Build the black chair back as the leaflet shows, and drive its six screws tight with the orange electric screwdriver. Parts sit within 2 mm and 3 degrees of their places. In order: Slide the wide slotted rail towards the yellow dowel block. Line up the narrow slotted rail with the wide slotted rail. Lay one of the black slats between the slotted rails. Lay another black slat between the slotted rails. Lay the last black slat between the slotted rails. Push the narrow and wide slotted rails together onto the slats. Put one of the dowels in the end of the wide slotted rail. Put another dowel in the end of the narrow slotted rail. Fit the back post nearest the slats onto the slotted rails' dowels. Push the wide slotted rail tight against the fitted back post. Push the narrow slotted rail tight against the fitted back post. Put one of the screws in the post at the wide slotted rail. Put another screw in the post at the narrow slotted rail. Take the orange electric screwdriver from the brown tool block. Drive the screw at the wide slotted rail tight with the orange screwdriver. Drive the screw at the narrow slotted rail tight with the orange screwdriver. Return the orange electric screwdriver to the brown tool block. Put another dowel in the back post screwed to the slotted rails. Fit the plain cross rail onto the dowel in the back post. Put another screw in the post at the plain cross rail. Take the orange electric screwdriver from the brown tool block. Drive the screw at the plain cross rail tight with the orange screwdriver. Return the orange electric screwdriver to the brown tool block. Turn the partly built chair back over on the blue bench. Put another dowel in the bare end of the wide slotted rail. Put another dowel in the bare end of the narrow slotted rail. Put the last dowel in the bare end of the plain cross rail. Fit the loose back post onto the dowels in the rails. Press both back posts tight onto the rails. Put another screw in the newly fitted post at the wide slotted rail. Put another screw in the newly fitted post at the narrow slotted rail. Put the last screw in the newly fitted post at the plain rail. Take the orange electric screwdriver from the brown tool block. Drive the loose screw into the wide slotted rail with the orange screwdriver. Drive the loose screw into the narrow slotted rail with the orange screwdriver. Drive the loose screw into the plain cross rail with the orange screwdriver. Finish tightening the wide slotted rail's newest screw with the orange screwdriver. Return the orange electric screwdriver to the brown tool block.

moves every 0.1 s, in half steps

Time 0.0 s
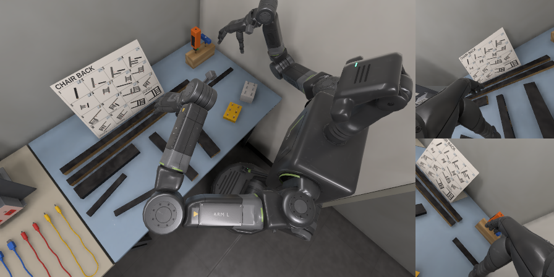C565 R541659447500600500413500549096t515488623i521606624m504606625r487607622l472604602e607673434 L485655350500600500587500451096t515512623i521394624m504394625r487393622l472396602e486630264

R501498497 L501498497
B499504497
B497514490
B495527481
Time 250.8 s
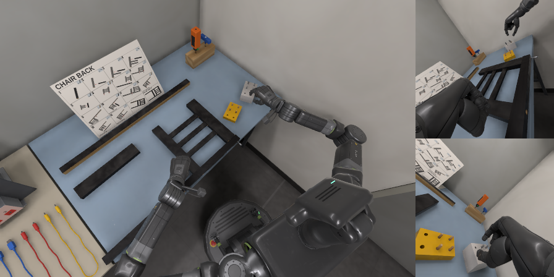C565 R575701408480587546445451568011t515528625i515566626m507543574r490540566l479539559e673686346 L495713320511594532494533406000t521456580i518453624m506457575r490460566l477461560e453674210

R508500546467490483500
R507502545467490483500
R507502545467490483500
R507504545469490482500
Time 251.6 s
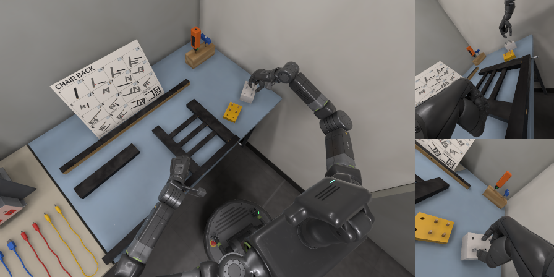C565 R579703425498600502429498571011t515528625i515566626m507543574r490540566l479539559e654676358 L495713320512594532494533406000t521456580i518453624m506457575r490460566l477461560e453674210

R502498506497498497500
hold
hold
hold
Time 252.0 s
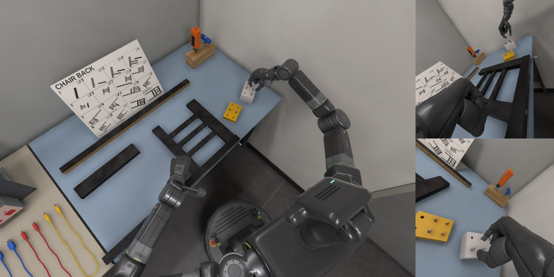C565 R579703426500600500429500570011t515528625i515566626m507543574r490540566l479539559e652676358 L495713320512594532494533406000t521456580i518453624m506457575r490460566l477461560e453674210

hold
hold
R501498497 L502498499
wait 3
R502518499
R502540499
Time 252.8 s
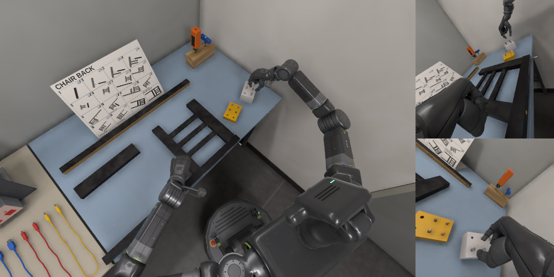C565 R579704426500600500429500570011t515528625i515566626m507543574r490540566l479539559e652677358 L495713320512594532494533406000t521456580i518453624m506457575r490460566l477461560e453674210

R503550497
R501544497
R501534497
R502526499
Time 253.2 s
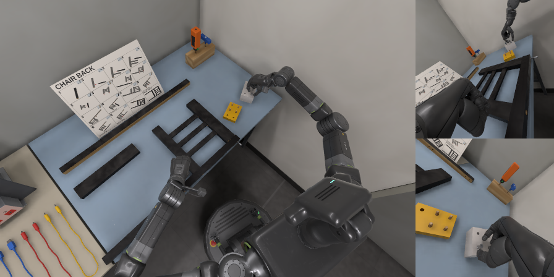C565 R579714425500600500429500570011t515528625i515566626m507543574r490540566l479539559e653681357 L495713320512594532494533406000t521456580i518453624m506457575r490460566l477461560e453674210

R501514497
hold
R502502499499500498500
hold
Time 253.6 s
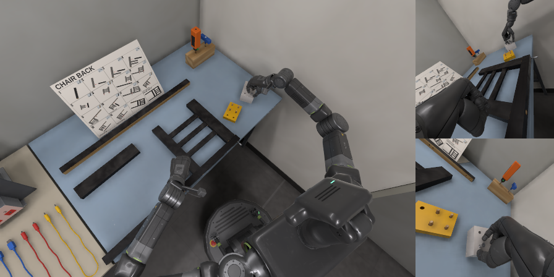C565 R579716425500600500429500570011t515528624i515566626m507543574r490540566l479539559e653681357 L495713320512594532494533406000t521456580i518453624m506457575r490460566l477461560e453674210

hold
R501502497t500504500i500496500
Rt500506500i500494500
L502498499
